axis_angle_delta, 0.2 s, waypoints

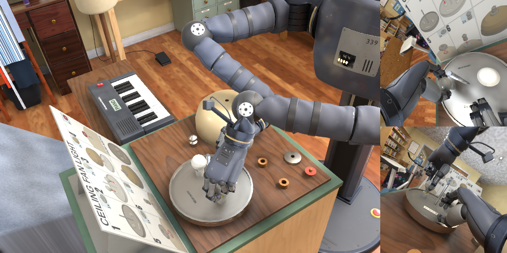R 543 -131 61, 68 -2 -73, 72 -15 68, 18, tips 15 31 124, 23 64 125, 6 64 125, -10 40 66, -21 39 60. L 633 -79 93, -6 0 -100, -100 -4 6, 33, tips 14 -21 124, 23 -69 125, 6 -70 124, -10 -43 56, -22 -42 51. Camera 1018 266 778, -49 -55 -67, -68 73 -9

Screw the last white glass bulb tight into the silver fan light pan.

right position: 0.1 -0.1 -1.0; rotation: -0.45 0.89 0.07 0.9; gripper: 4.3; thumb: -0.3 -2.5 0.1; index: 0.0 0.0 0.1; middle: 0.0 0.0 0.1; ring: 0.0 0.0 0.0; little: 0.0 0.0 0.0
left position: 0.0 -0.1 -0.4; rotation: 0.00 0.00 -1.00 26.5; gripper: 1.8; thumb: 0.1 -1.3 -0.2; index: -0.1 0.6 -0.1; middle: 0.0 0.5 -0.1; ring: 0.0 0.0 0.0; little: 0.1 0.1 0.0
